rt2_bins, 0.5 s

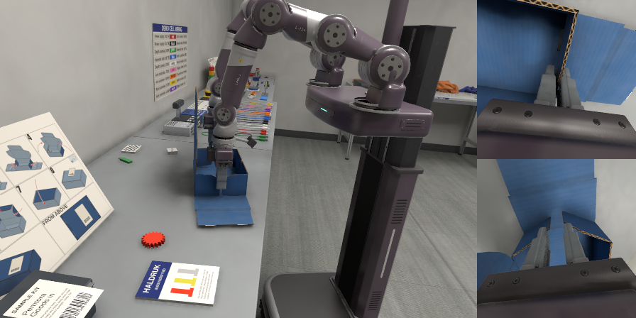R 463 -146 78, 0 -1 -100, -100 -2 0, 26. L 460 113 49, 1 0 -100, -2 100 0, 10. Base. Camera 546 1007 478, -14 -92 -36, -99 12 6

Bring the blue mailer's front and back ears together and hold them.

0 128 128 128 128 128 128 184 128 128 128 127 130 128 249 128 128 128
